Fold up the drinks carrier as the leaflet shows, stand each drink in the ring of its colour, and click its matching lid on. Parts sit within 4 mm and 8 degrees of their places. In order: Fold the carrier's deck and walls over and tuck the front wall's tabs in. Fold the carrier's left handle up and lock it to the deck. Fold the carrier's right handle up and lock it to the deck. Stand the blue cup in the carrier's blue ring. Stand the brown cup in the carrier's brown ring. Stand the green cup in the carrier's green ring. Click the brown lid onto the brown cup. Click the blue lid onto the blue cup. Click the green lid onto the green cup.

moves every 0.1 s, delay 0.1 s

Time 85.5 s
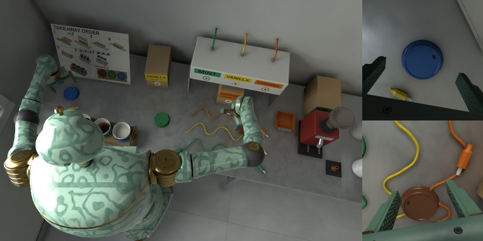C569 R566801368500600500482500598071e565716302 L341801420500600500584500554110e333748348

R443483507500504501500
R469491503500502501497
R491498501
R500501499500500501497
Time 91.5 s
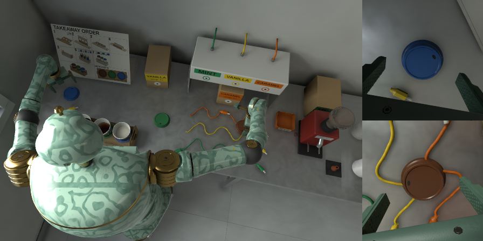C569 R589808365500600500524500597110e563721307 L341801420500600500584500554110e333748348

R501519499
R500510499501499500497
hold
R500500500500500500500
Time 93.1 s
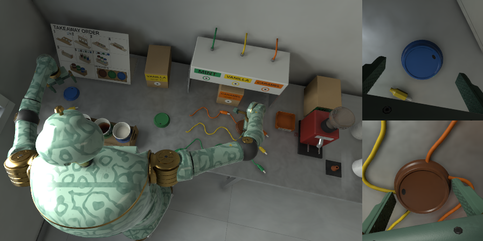C569 R590816365500600500521500598089e562724310 L341801420500600500584500554110e333748348

hold
R500499500500500500497
hold
R500500500500500500497
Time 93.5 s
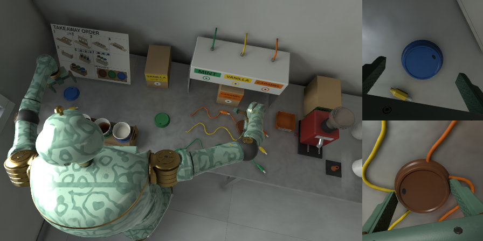C569 R590815365500600500521500598083e562724310 L341801420500600500584500554110e333748348

hold
R500500499500500500497
hold
R500500500500500500497
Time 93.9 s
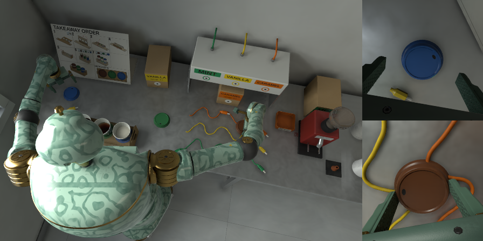C569 R590815365500600500521501598079e562724310 L341801420500600500584500554110e333748348

R500500500500500499497
hold
R500500500500500500497
hold
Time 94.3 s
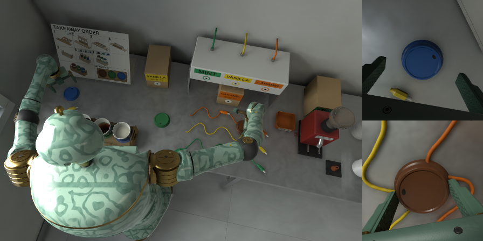C569 R590815365500600499521501598079e562724310 L341801420500600500584500554110e333748348

hold
R500493499
R500485499
R500481500
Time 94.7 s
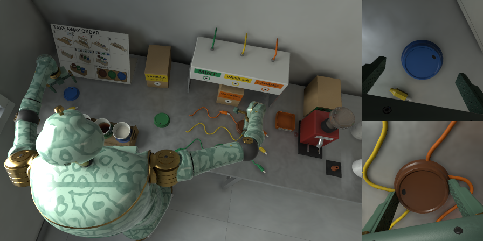C569 R590813365500600499521500598079e563722308 L341801420500600500584500554110e333748348

R499483500
R500490500
hold
R500499499
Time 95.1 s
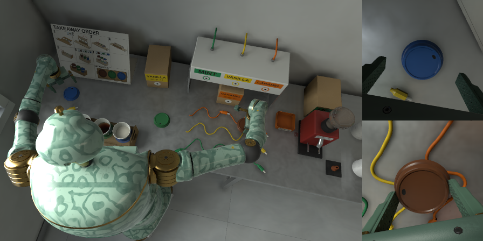C569 R590808365500600500521500598079e563720307 L341801420500600500584500554110e333748348

hold
hold
R482493502
R464486505
R449481507
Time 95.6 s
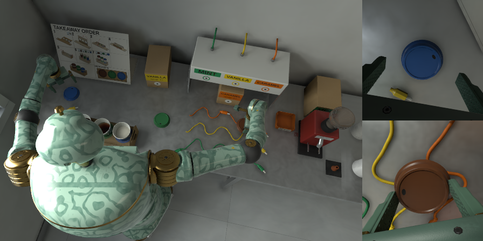C569 R587807365500600499521501598079e564719306 L341801420500600500584500554110e333748348

R441481508
R437481508
R436481509500499501500
R436481509
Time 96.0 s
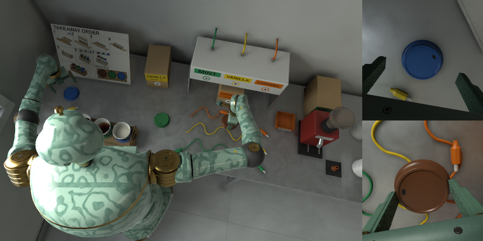C569 R560798369501600500521500598079e565716302 L341801420500600500584500554110e333748348

R435482509e497500517
R435482508
R436481508
R437481508
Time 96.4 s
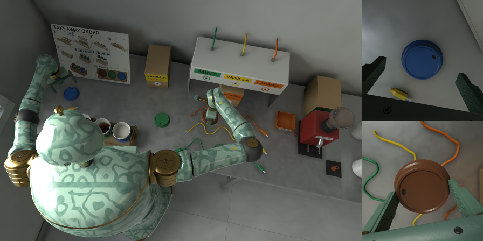C569 R533791372500600500521500598079e563717311 L341801420500600500584500554110e333748348

R437481509
R436482509500499500500
R436482509
R437481508e473499546
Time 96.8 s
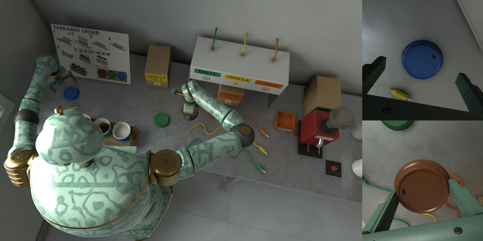C569 R506783376501600500520500598079e555719328 L341801420500600500584500554110e333748348

R437481508
R437481508499499501500
R437482508
R437481508
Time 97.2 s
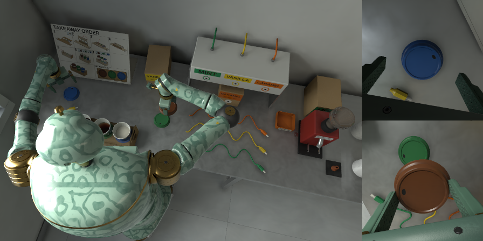C569 R479775379500600499519501598079e539718347 L341801420500600500584500554110e333748348

R437481509
R437481508
R437482508
R437482508
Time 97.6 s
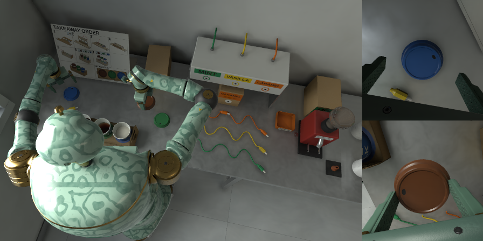C569 R451767383500600499519501598079e516714362 L341801420500600500584500554110e333748348

R437481508501499501500
R437481509
R438482509e439490507
R445484507e445491502
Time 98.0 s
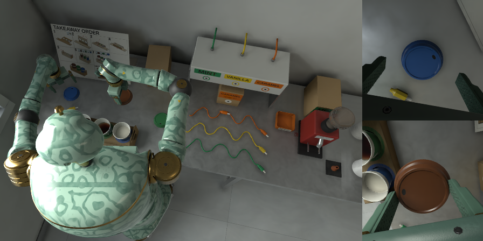C569 R428760386500600499519500598079e497710367 L341801420500600500584500554110e333748348

R456487506e453492499
R476492504
R493497502
hold
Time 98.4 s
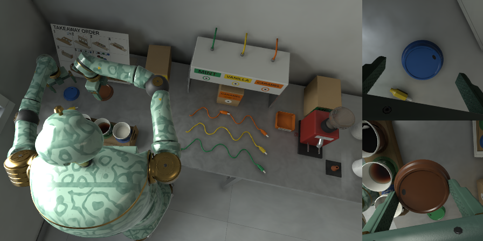C569 R409755388500600500519500598079e477706366 L341801420500600500584500554110e333748348

hold
hold
hold
L503513496
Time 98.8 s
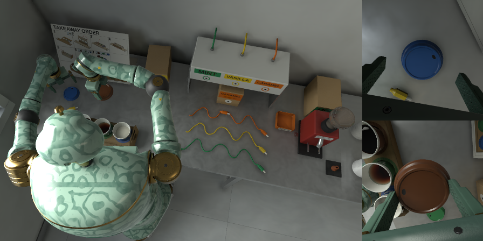C569 R409755388500600500519500598079e478706366 L341801420500600500584500554110e333748348

L506527492
L505533492
L503529495500500500497
L501519498
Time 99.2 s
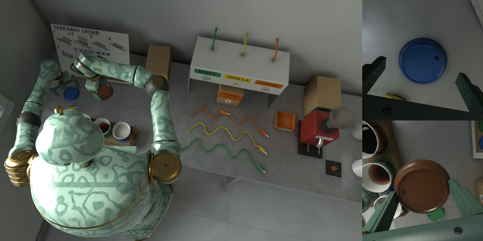C569 R409755388500600500519500598079e478707366 L342812418500600500584500554110e334753346

L500510499501500500497
L500503500501500500497
hold
hold
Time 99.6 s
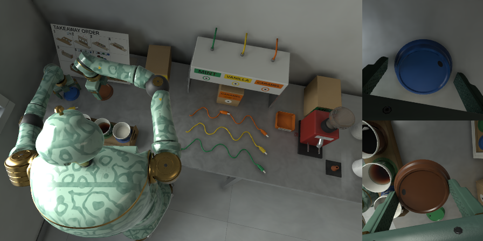C569 R409755388500600500519500598079e478706366 L343816418500600500584500555104e335754346

L501499499500500500497
hold
L500499500500500500497
hold
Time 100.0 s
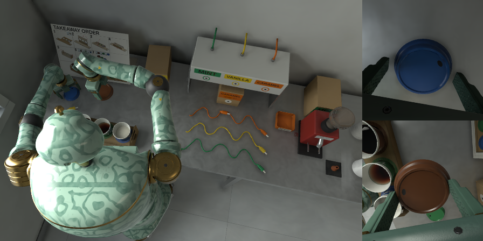C569 R409755388500600500519500598079e478706366 L343816417500600500584500555098e335754346

L500499500500500500497
L500500499
L500500499500500500497
hold
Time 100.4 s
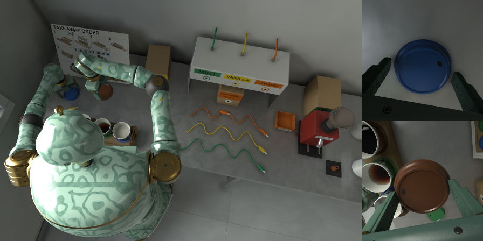C569 R409755388500600500519500598079e478706366 L343816418500600500584500555092e335754346

L500499500500500500497
hold
L500499499500500500497
hold
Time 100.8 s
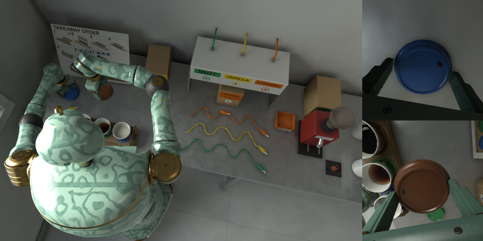C569 R409755388500600500519500598079e478706366 L343816418500600500584500554086e335754346

L500500499500500500497
hold
L500499500500500500497
hold
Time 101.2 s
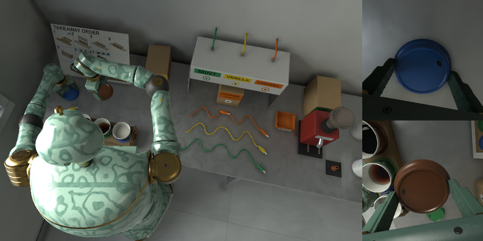C569 R409755388500600500519500598079e478706366 L343816417500600500584500554083e335754346

L501499500500500500497
hold
L500500500500500500497
hold
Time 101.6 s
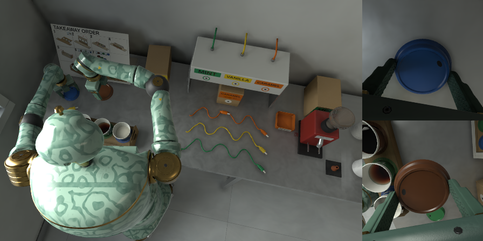C569 R409755388500600500519500598079e478706366 L343816418500600500584500554082e335754346

hold
R500507499 L501482497
R500513499 L501464492500499500500
R500510499 L500454482500496500500
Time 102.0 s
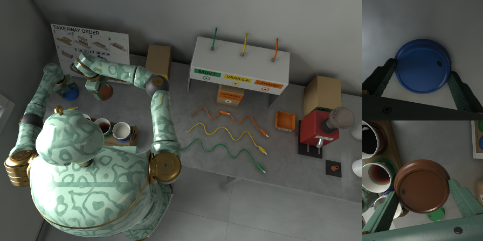C569 R409756388500600500518500598079e478707367 L343813417500600500584500554082e334753345

L501450471500493500500
L501448464500492500500
L500447462499492500500
L500448462498492499500
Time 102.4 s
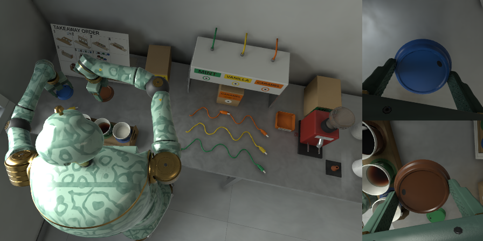C569 R409758388500600500519500598079e478709367 L343790405499600502578500562082e318748336

L500448463499492499500
L501448463499492499500
L501449463498492499500
L500455467498493499500
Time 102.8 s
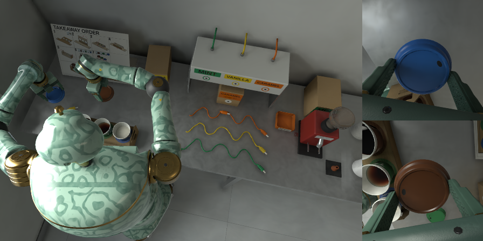C569 R409758388500600500519500598079e478709367 L343768390499600502571499571082e304732330

L500464473498494499500
L500479484
L500492494499499500500
hold
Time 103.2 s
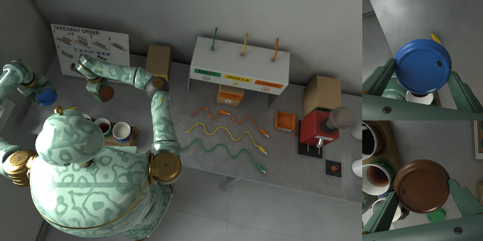C569 R409758388500600500519500598079e478709367 L343756381500600500566500575082e300724327

hold
hold
hold
B497501505
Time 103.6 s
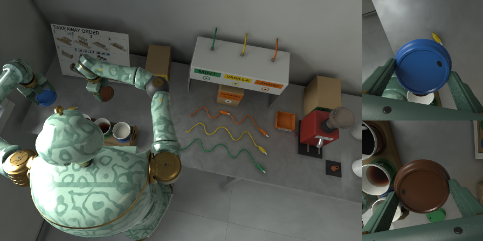C569 R409758388500600500519500598079e478709367 L343756381499600500566500575082e300724327

B488504518
B477507536
L498498495 B467509551
B463510558
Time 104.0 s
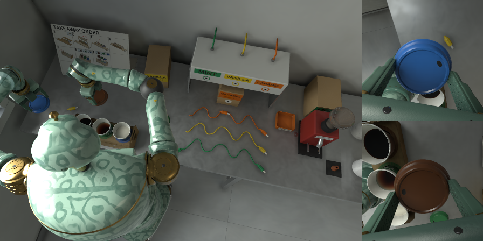C569 R396759378499600500509500600079e467709362 L331756364499600500558501581082e293724306

B464510557
B470508547
B481505530
hold
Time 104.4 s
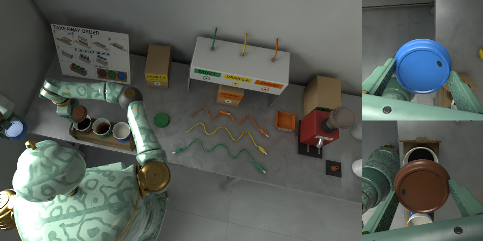C569 R379758359500600500496500600079e453709355 L317755337500600500547500588082e288724279

hold
hold
hold
hold
